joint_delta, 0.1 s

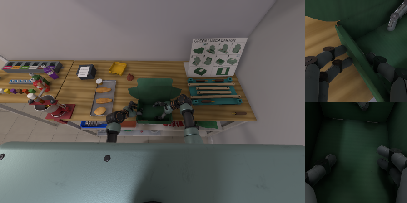R joints 3 -7 80 39 -85 -12, 423 -20 22, 0 72 -70, 99 10 9, 70, tips 0 -43 145, 12 43 147, -12 45 146. L joints -20 -8 106 26 -52 41, 441 107 46, 59 -41 -70, -57 -82 0, 26, tips 0 25 145, 12 -24 146, -12 -13 147. Torso joints 818. Base. Head 1 62. Camera 113 0 761, 47 1 -88, 1 -100 0

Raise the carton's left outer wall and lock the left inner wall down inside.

R495499487492519487501t500499501i500500500m500498500 L496502502509512497505t500503499i500496500m500496500 T499 B500500500
